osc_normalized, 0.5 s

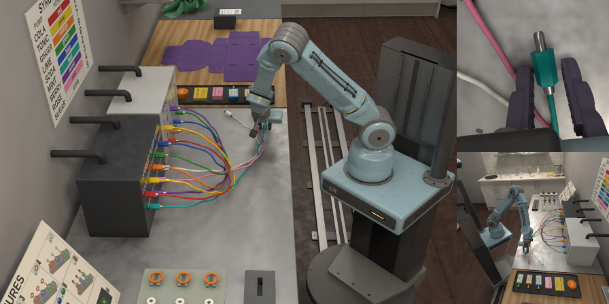R 143 -429 15, -31 -25 -92, -63 77 0, 23. Base. Camera 1356 788 1128, -53 -62 -58, -74 67 -3

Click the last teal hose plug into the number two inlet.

[0.000, 0.000, 0.000, 0.000, 0.000, 0.000, 0.99, 0.000, 0.000, 0.000]
